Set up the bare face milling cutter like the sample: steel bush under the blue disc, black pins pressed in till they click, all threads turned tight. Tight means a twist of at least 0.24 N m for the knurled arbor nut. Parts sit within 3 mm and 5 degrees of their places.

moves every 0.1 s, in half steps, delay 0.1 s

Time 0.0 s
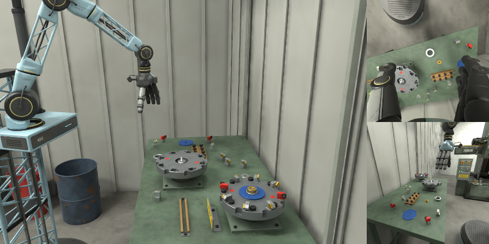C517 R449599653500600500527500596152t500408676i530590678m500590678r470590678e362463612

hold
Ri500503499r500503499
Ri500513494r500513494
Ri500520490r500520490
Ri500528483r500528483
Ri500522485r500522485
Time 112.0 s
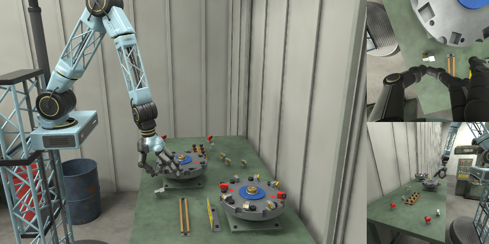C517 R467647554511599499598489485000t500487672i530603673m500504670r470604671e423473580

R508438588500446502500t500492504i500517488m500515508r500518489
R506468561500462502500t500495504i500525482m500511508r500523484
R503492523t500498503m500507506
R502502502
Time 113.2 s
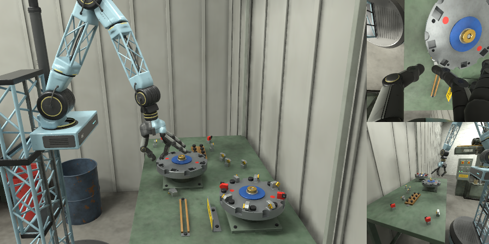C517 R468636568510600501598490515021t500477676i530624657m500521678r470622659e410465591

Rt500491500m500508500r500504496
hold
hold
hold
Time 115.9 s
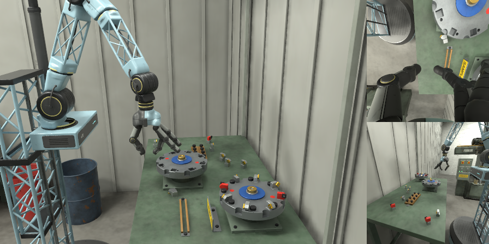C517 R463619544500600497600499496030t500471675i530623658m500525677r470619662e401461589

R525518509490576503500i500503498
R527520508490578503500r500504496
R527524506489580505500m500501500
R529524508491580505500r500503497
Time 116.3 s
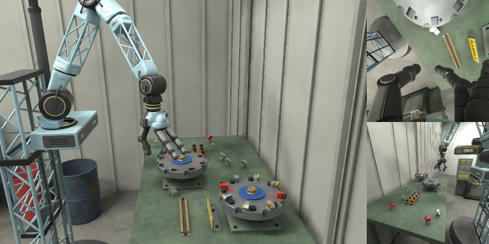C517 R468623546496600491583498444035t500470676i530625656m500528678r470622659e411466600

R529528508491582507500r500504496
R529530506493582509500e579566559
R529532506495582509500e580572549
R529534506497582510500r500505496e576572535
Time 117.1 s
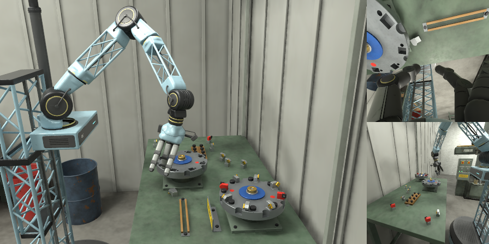C517 R480638549473596503467494406036t500470676i530625657m500529678r470625656e447498618

R526550502505582509500
R526556502505580507500e553564467
R522560501507574505500e547560464
R518564500508564503500
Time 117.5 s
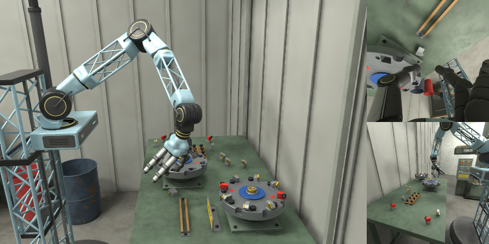C517 R485648550474594520423492437036t500470676i530625657m500529678r470625656e456509613

R512560500506544503500
R506552499504524501500
R504538501502512498500
R500524500500504498500
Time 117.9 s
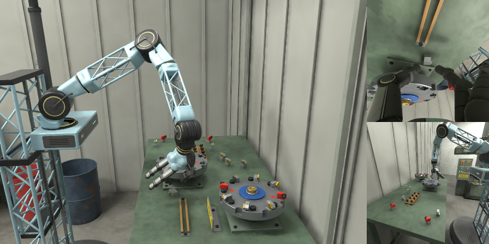C517 R489660550480592532406491466036t500470676i530625657m500529678r470625656e463519606

R500510500
hold
hold
R498500500
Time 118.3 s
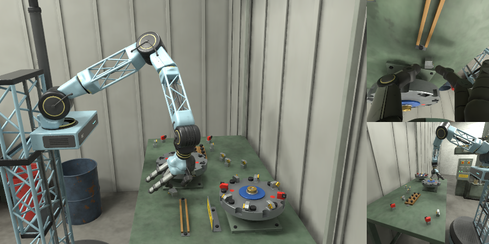C517 R489664550481593533405492468036t500470676i530625657m500529678r470625656e464521605

hold
R500502500
R498506502502500500500
R495514505
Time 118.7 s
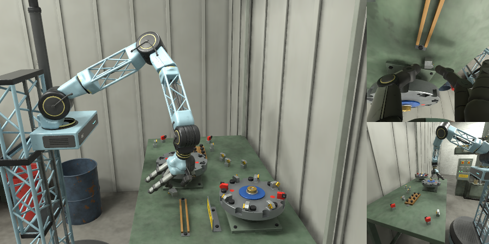C517 R488664550481593533406492468036t500470676i530625657m500529678r470625656e464521605

R493524509504500501500
R492532513e512524500
R492538513504500501500
R492536515t500503500m500497500
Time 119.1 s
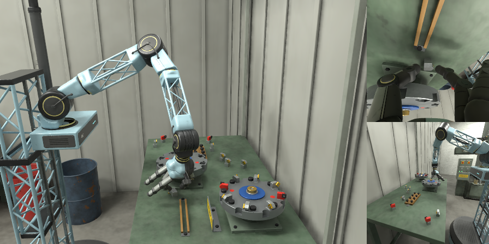C517 R487669552481592535406493468036t500470676i530625657m500529678r470625656e466524605

R492528511t500505500m500495500
R495520509m500495500
R497512506t500505500m500495500
R498506502t500505500m500495500
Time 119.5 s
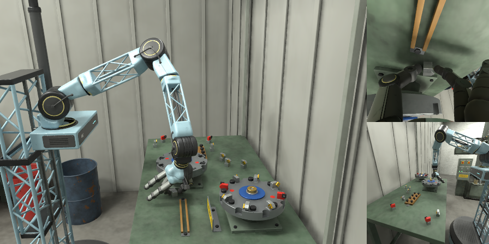C517 R486675555481591536406493468028t500473676i530625657m500525678r470625656e468527604

Rt500505500m500495500
Rt500505500m500494500
Rt500503499m500494498r500499501
Rt500514494i500497503m500477490r500494505
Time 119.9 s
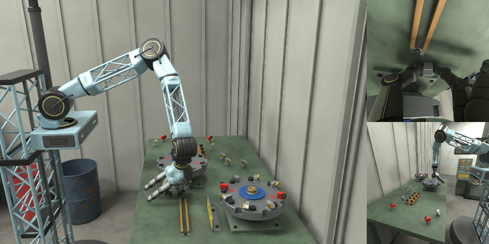C517 R485676555481591536406493468021t500477676i530625657m500521679r470625656e468528604

Rt500524489i500493506m500462480r500493506
Rt500529486i500492507m500457475r500493506
R498498498t500524489i500492506m500464480r500492506
R497492492t500518492i500492506m500471486r500492506
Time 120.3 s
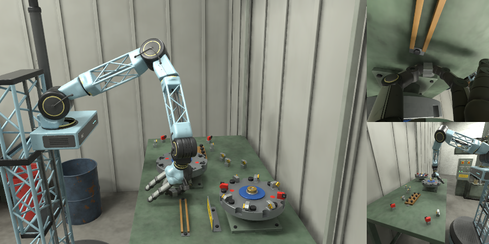C517 R485676555481591536406493468017t500478675i530620662m500519678r470619662e468528604

R494486481t500512495i500492506m500479491r500492506
R487484462i500492505m500480492r500492505
R483484449500492502500t500513495i500492505m500479491r500492505
R482486441500476502500t500517493m500474488r500492505e505510475
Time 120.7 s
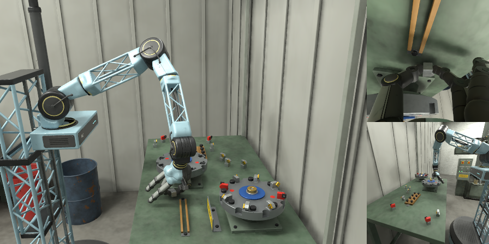C517 R484674551481591536406493468018t500478675i530610669m500519678r470610669e468527602

R484490441500458500500t500520492i500494504m500470485r500492505e506514483
R484492441500442500500t500523490i500494503m500466482r500493504
R483494443500432502500t500525488i500496502m500462479r500496502
R485496449500430502500t500528487m500459476
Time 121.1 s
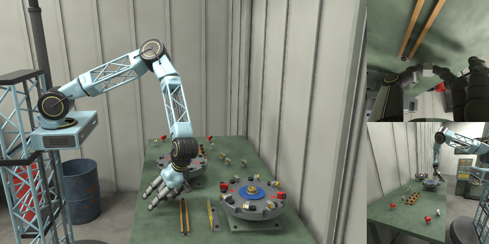C517 R480672538471591529419493442017t500478675i530602673m500519678r470600674e469528597

R488496456498428500500i500498501r500499500
R488496456498428500500i500497501r500499500e499500522
R486498458498428502500t500527487r500498500
R486500458498428502500i500498501r500497501
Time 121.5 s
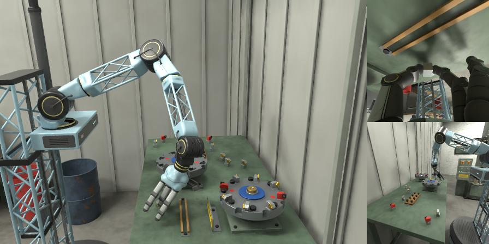C517 R477671527460591511460493409017t500479675i530599675m500519678r470598675e469529598

R486500458500426500500i500497501
R486498458500426500500
R486500456498428500500
R482502453498430500500
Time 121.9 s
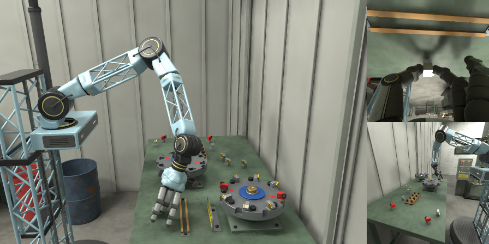C517 R474671517461591489513494401017t500479675i530595676m500519678r470595676e467525600

R480502451498436500500
R482504451498446500500
R484504453498458500500
R487506462498472500500
